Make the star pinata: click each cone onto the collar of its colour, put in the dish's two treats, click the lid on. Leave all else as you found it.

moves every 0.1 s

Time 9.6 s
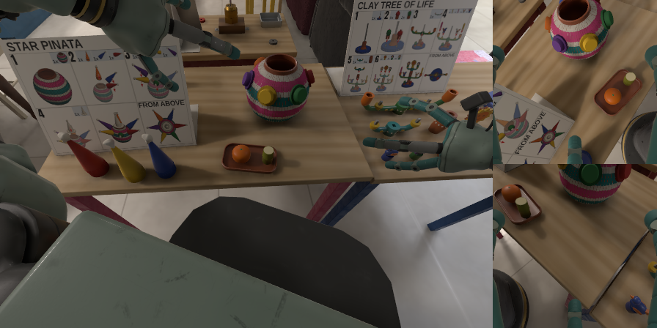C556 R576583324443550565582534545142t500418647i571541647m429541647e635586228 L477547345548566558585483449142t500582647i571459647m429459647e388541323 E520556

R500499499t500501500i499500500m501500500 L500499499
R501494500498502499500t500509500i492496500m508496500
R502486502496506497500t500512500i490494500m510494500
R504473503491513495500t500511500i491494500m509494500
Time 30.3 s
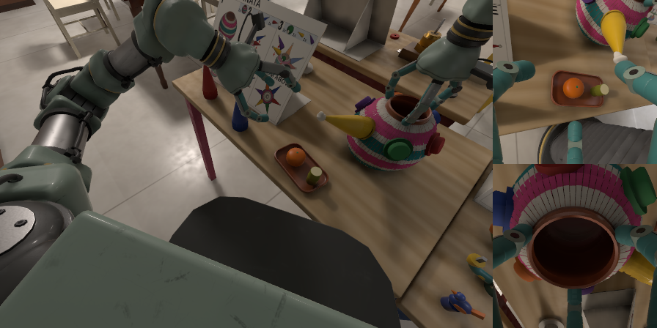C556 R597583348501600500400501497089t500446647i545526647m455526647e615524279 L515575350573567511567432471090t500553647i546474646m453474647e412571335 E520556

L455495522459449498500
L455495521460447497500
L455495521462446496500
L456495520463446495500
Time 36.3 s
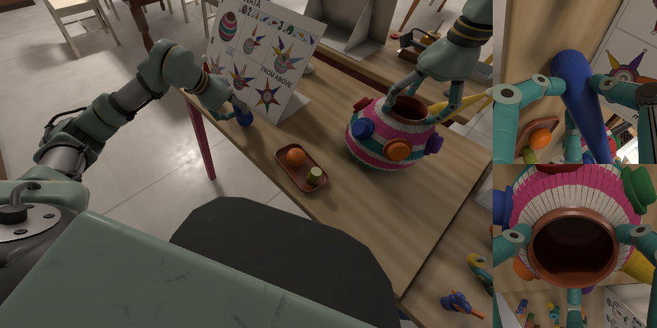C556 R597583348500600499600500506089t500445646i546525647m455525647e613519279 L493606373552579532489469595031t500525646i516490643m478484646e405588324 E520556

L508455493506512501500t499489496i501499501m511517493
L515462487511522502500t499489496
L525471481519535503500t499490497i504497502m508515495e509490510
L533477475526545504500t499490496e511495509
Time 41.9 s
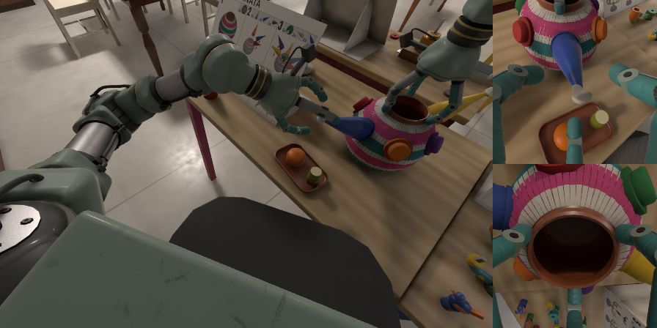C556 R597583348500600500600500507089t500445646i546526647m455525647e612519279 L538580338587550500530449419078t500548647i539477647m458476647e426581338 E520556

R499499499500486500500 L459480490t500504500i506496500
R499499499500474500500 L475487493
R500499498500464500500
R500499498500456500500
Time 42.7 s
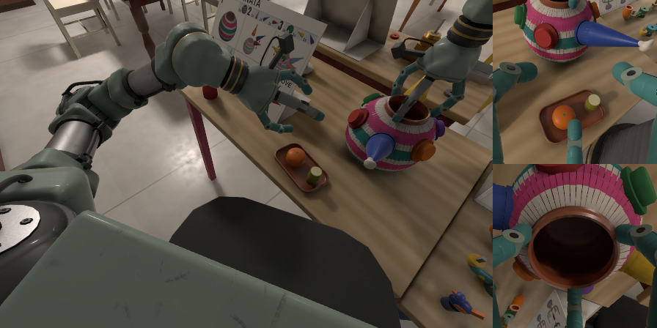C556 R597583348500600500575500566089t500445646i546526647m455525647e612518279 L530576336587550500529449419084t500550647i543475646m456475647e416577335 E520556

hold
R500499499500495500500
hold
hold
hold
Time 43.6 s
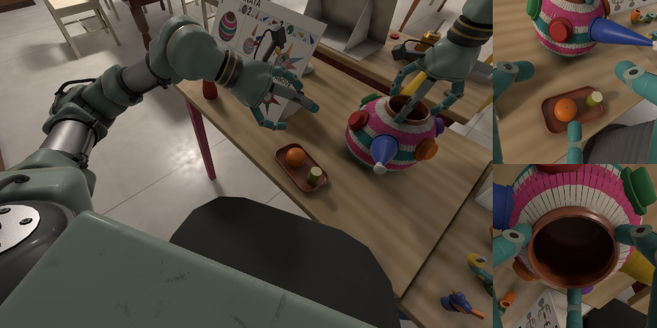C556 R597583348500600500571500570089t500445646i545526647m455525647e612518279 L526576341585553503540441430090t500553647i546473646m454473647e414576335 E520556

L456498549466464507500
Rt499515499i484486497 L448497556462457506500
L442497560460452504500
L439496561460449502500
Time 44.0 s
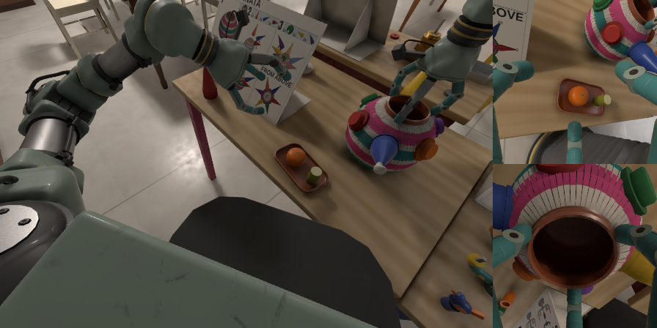C556 R597583348500600500571500570089t500445646i545526647m455525647e612518279 L510575358577562516564426481090t500553647i546473646m454473647e406572332 E520556

L436496560461447499500
L434495559462446497500
L431495557464445494500
L430494555465444492500
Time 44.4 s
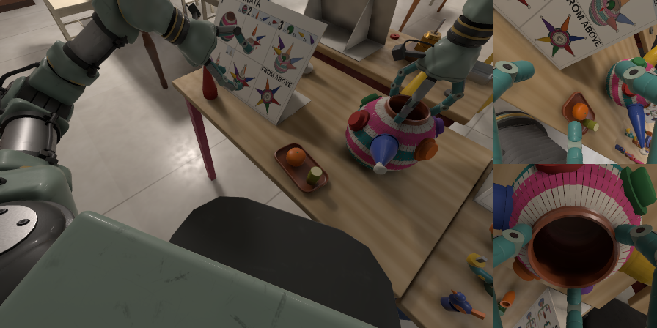C556 R597583348500600500571500570089t500445646i545525647m455525647e612518279 L490575377566569530554429546090t500553647i546473646m454473647e399567329 E520556

L430494552467444490500
L430494549468443488500
L433496545471445487500
L439500541473448487500
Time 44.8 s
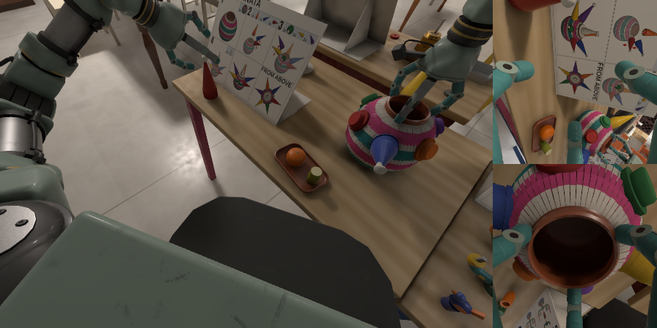C556 R597583348500600500571500570089t500445646i545525647m455525647e612518279 L469574393554574540506449586090t500553647i546473646m454473647e394564326 E520556

L450509537478455488500
L464519532483464490500
L479527525489475493500
L491529518494484496500
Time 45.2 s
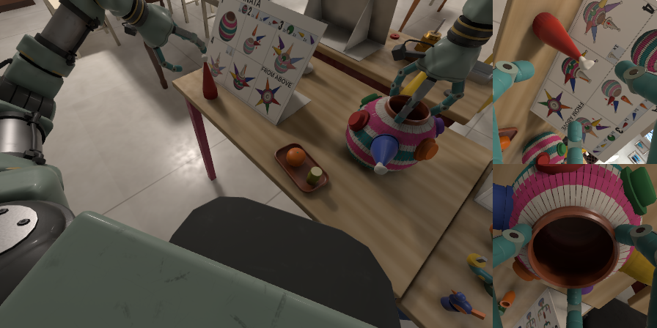C556 R597583348500600500571500570089t500445646i545525647m455525647e612518279 L458580403546577545469467589090t500553647i546473646m454473647e394565325 E520556

L497522511
hold
hold
hold
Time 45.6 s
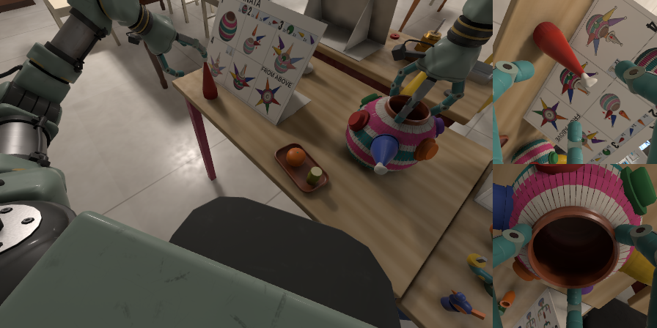C556 R597583348500600500571500570089t500445646i545525647m455525647e612518279 L457584405544577546464468588090t500553647i546473646m454473647e395567325 E520556

hold
hold
hold
L501498498
L502498498
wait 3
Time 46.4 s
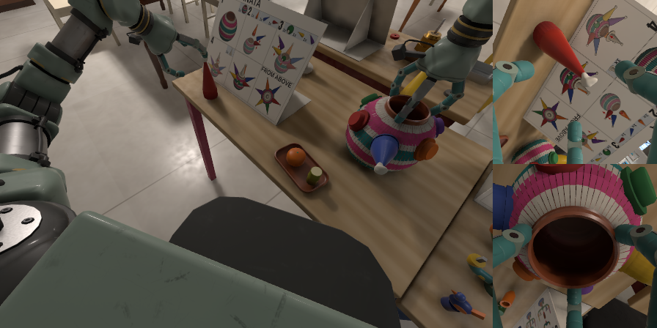C556 R597583348500600500571500570089t500445646i545525647m455525647e612518279 L458584405544577546464468588090t500553647i546473646m454473647e395568325 E520556

L503509501t500496500i496503500m503502500e508509504
L506521504t500495500m504503500
L511537509t500495500i496503500
L513548512t500495500i496503500m504502500
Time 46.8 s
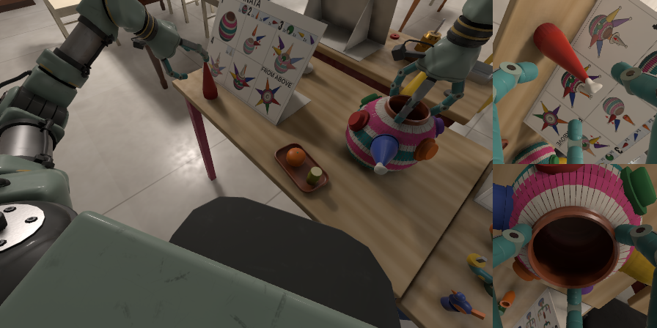C556 R597583348500600500571500570089t500445646i545525647m455525647e612518279 L459589407544577546464468588082t500549647i543476646m457475647e396571326 E520556

L516554514t500495500i496502500m504502500
L516556514500500501500t500495500i496502500m504502500
L514548512t500495500i496502500m504502500
L510538509t500495500i496502500m504503500
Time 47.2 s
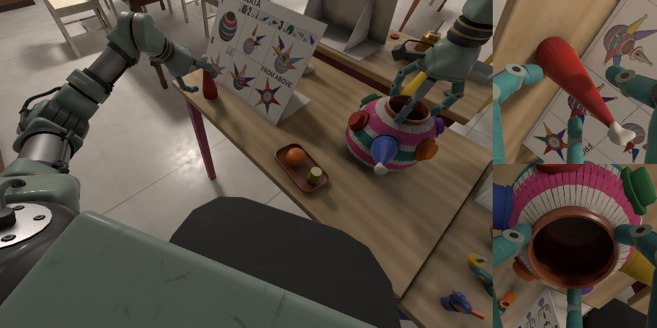C556 R597583348500600500571500570089t500445646i545525647m455525647e612518279 L463606411544577546465468588072t500543647i538478646m461477647e402579326 E520556

L506523505t500495500i496502500m504503500
Lt500495500i496502500m505503500
Lt500495500i496502500m505502500
L501500499t500495500i496502500m505502500
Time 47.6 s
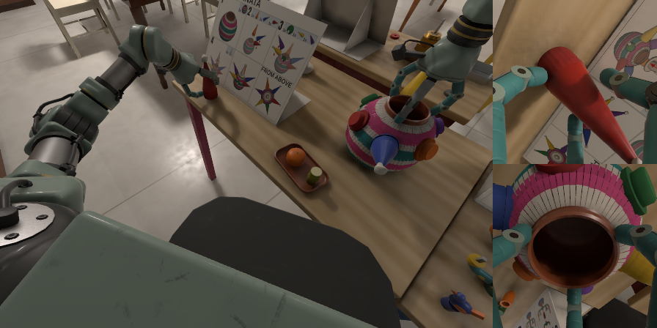C556 R597583348500600500571500570089t500445646i545525647m455525647e612518279 L465612413544578546465468588060t500536647i534480646m466481647e404582327 E520556

Lt500495500i496503500m505503500
Lt500495500i496503500m505503500
Lt500495500i496503500m505503500
Lt500495500i496502500m505503500
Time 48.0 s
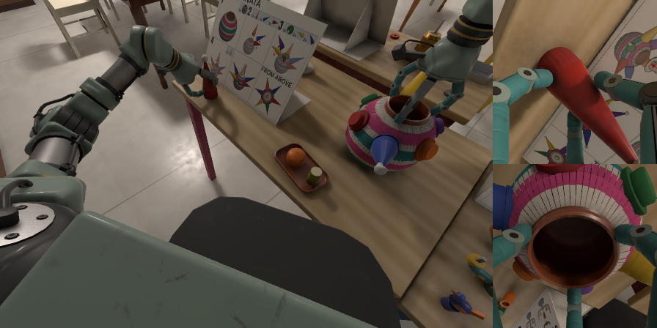C556 R597583348500600500571500570089t500445646i545525647m455525647e612518279 L465612413543578546465468588048t500530647i529483646m472484647e404582327 E520556

Lt500495500i496502500m505503500
Lt500499500i499500500m501501500
Lt500494498i493504498m507504497
Lt500489496i487508495m514508494
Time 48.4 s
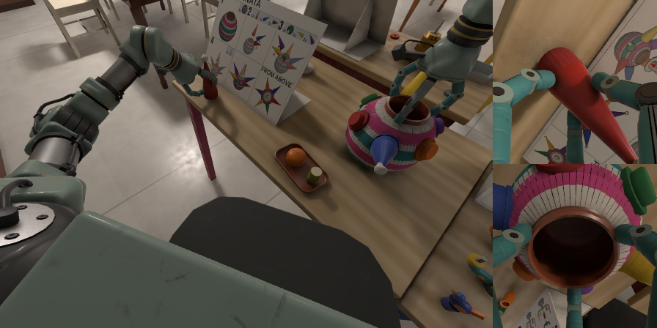C556 R597583348500600500571500570089t500445646i545525647m455525647e612518279 L465612413543578546465468588043t500528647i527485646m474485647e404582327 E520556

Lt500485493i482510492m519511491
Lt500485494
Li485508494
Lt500487495i487507495m518512492
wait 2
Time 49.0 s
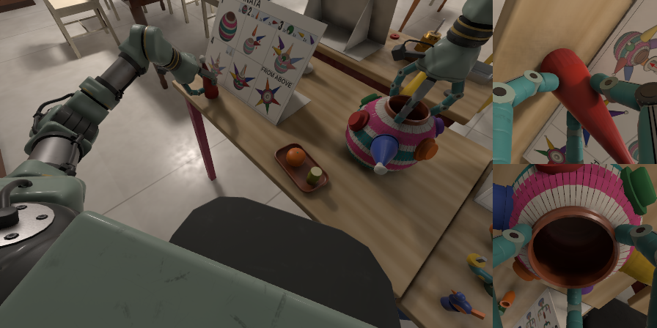C556 R597583348500600500571500570089t500445646i545525647m455525647e612518279 L465612413543578546465468588039t500526646i524486645m475485646e404582327 E520556

L501490499
L501479499
L501465499i489506496m517513492
L502456498501502500500t500486495i496503499m514516492
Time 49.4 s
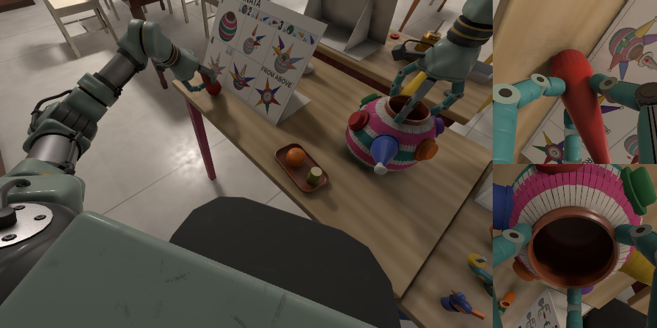C556 R597583348500600500571500570089t500445646i545525647m455525647e612518279 L465608413543578546465468588032t500526646i516490642m479483646e404580327 E520556

L507457494503509502500t500486494i500501500m511517492
L515463489506519504500m510518492
L526472482510532507500
L536479476515543509500t500487495m509519493
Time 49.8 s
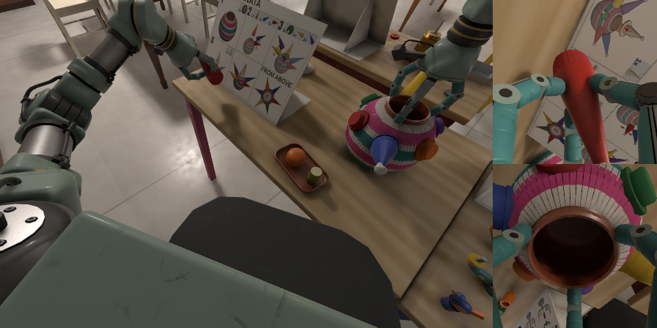C556 R597583348500600500571500570089t500445646i545525647m455525647e612518279 L469596410547577543479463591031t500526646i517490643m480485645e404574330 E520556

L543483471520551510500t500488496i501500501m507517494
L548485467524556510500t500489496i497502499m507514495
L550486465527558508500t500490496i498501499m506511496
L552486463529559507500t500488495i497502498m508512495
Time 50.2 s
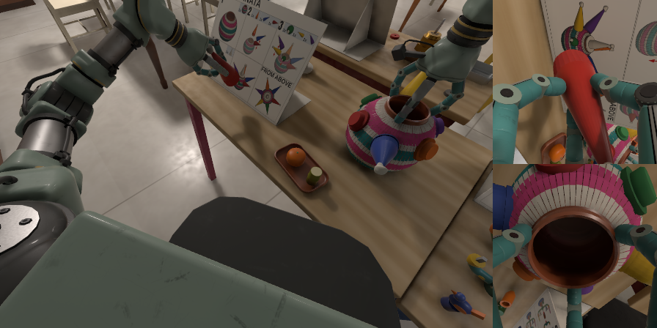C556 R597583348500600500571500570089t500445646i545525647m455525647e612518279 L482592401560575530532444577031t500526646i516490643m478486646e406571332 E520556

L553486461531559505500t500487495m509514494e520500511
L553485460533558504500t500486494i496503498m511515493e522501511
L553485459535557502500i497502499m512516493
L551485459536556500500
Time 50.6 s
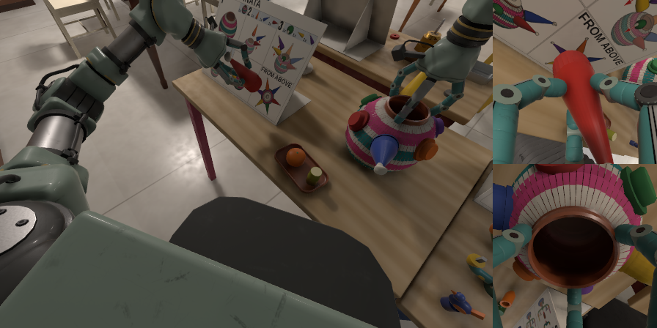C556 R597583348500600500571500570089t500445646i545525647m455525647e612518279 L499588389569571514567430524031t500526646i515491642m477486646e411571334 E520556

L550485459538555498500i498502499
L548485459539555496500
L547485460540554494500
L545485460541552492500
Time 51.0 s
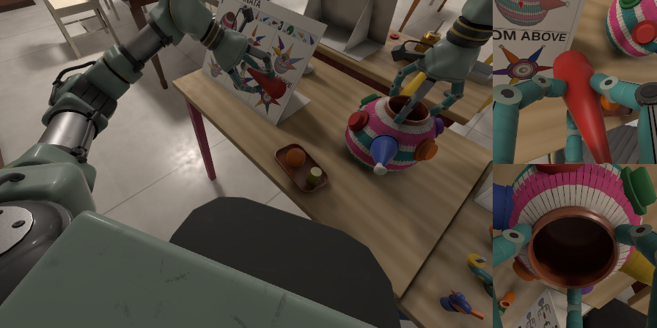C556 R597583348500600500571500570089t500445646i545525647m455525647e612518279 L514584377575566499559432457032t500526646i515491642m477486646e417571337 E520556

L542487461542551491500
L541487462543549489500
L542490463543547488500i499503499m512517492
L545494465540543488500
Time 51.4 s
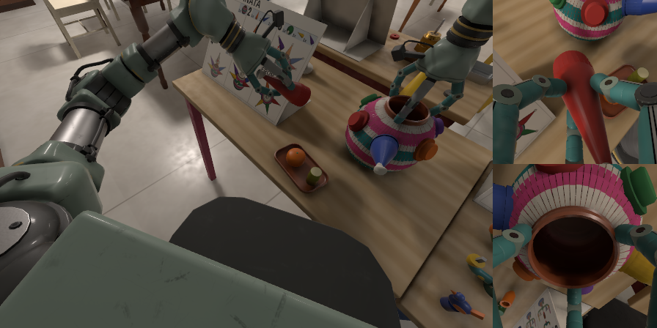C556 R597583348500600500571500570089t500445646i545525647m455525647e612518279 L526580365578561487518458411032t500526646i515491642m477486646e424571340 E520556

L549501469534536489500
L552507474527528490500
L548510480518518493500
L540511487t500491497i504498502m507512496
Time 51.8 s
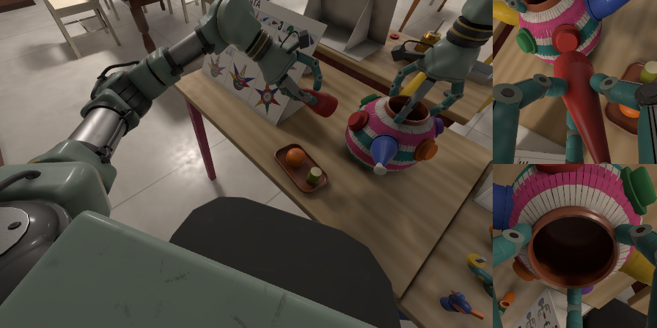C556 R597583348500600500571500570089t500445646i546525647m455525647e612518279 L541582357579558479482489402032t500526646i516492642m477486646e435573342 E520556

L525508492505504498500
Lt500489495m508512495
L505501497t500493498i502498501m506507497
Lt500493497
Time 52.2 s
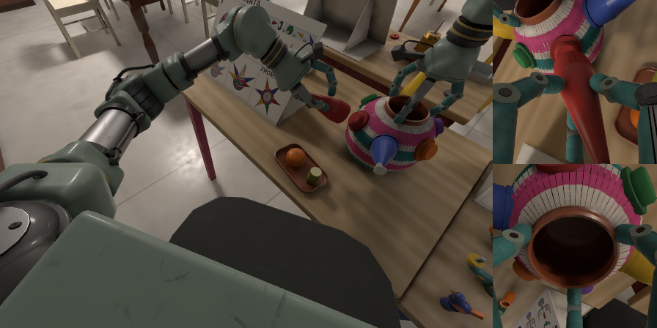C556 R597583348500600500571500570089t500445646i546525647m455525647e612518279 L548584355579558479479493403035t500526646i519490644m475485646e440574342 E520556

Li500499499m508508496
Lt500491497i497501499m509510496
Lt500490496i496502498m510511495
Lt500488496i495503498m512513494
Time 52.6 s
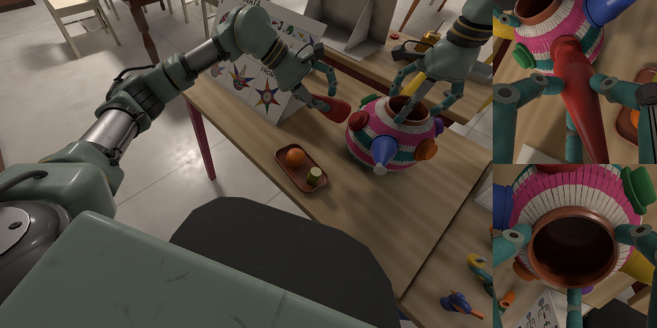C556 R597583348500600500571500570089t500445646i546525647m455525647e612518279 L548584355579557479479493403034t500526646i518490643m476485646e440574342 E520556

L499499499t500487495i494503497m513514493
Lm514515492
L498499500t500489496i499500500m512514494
Lt500491497i502498502m509513495e504503500
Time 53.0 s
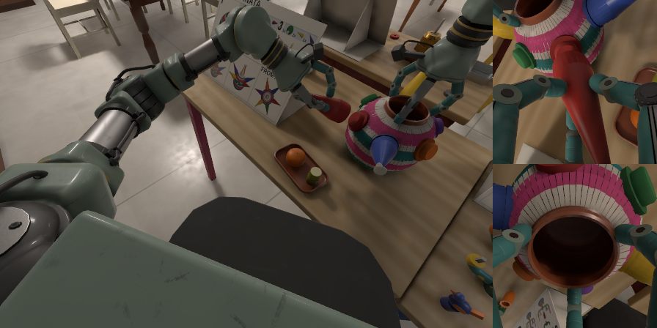C556 R597583348500600500571500570089t500445646i546525647m455525647e612518279 L548584355579557479479493403032t500526646i515491642m476485646e440574342 E520556

Li502498501
hold
Lt500492497i501500500m508510496
L500498498t500494498i503499501m506508497
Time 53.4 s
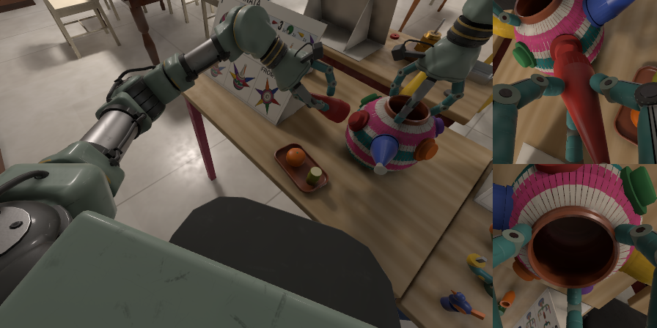C556 R597583348500600500571500570089t500445646i546525647m455525647e612518279 L547584355579558479479493402034t500526646i517490643m476485646e440575342 E520556

L504499497
L510501496500500499500
L516503495t500492497i499501499m508509496
L519505495t500490496i497502498m510511495
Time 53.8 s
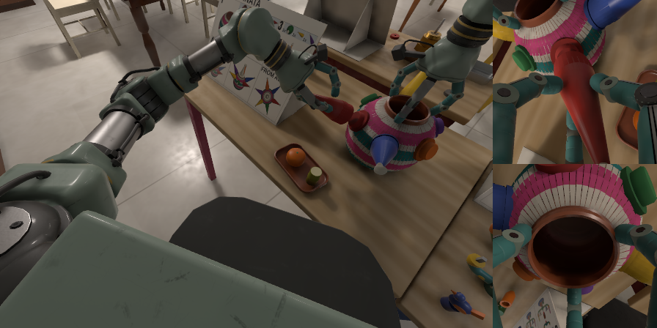C556 R597583348500600500571500570089t500445646i546525647m455525647e612518279 L550585354579557479479493403035t500526646i519489644m476485646e442576342 E520556

L519505496t500489496i495503498m511512495
L517506496t500488495i494503498m512513493
L516506496t500487495i494503498m514514493
L514506497t500489496i499500500m512514494
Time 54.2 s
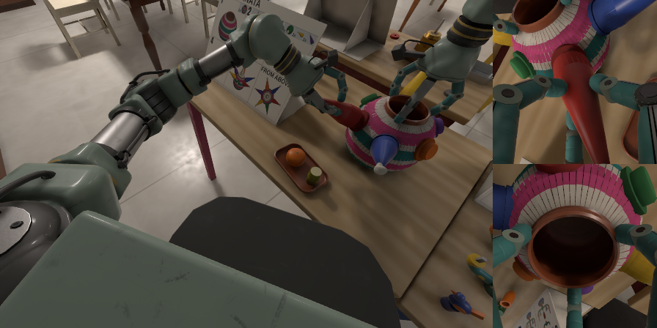C556 R597583348500600500571500570089t500445646i546525647m455525647e612518279 L556587353579557479479493403031t500526646i515491642m476485646e446577342 E520556

Rt499516499m519490496 L514505497t500491497i502498501m509512495
L513504497
Rt499515499 L510503497
L507502498t500492497i502499501m507510496
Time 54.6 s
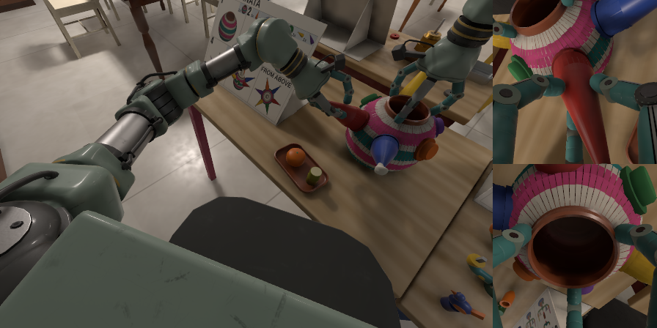C556 R597583348500600500571500571089t500445646i546525647m455525646e612518279 L559588353579557479479493403033t500526646i517490643m476485646e450577342 E520556

Lt500491497i500501500m509511496
Lt500489496i498502499m511512495
Lt500488495i495503498m512513494
Lt500487495i494503497m514514493
Lm514515493
R499498498t499508500i492493499m510495499 L503501498t500493498i498501499m507508497
Rt500499500i500500501m500500501 L502500498t500500501i501500500m500500501
R499497498t500498500i501501500m499501500 L498499499t500501500i502499500m499499500
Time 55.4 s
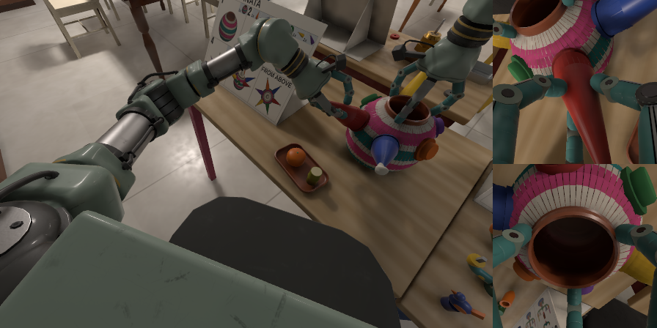C556 R597583348500600500571500571091t500445647i546526647m454526647e612518279 L560588353579557479479493403033t500527646i516491642m475485646e451577342 E520556

R500496499t500497500i502501500m498501500 L492496499t500503500i503498501m498499500
R500493499t500496500i503501500m497501500 L481490501t500503500i504497501m497499500
R499487499t500493500i507503500m492504500 L467483502t500508500i510494502m492496500
R499477498t500495500i507504500m493505500 L454476504t500516500i519489503m486492501
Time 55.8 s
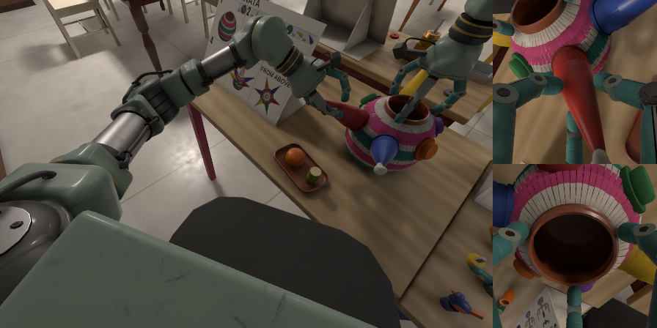C556 R597582348500600500570500571100t500440647i550528647m450527647e611517279 L555587353579557479479493402043t500532646i520488643m472483646e446576342 E520556

R498465498 L443472505t500518500i522488503m484491501
R499456499500500500500 L441472506t500513500i517490502m489494500
R499451499 L444473505t500507500
R499454499 L453477504i504497500
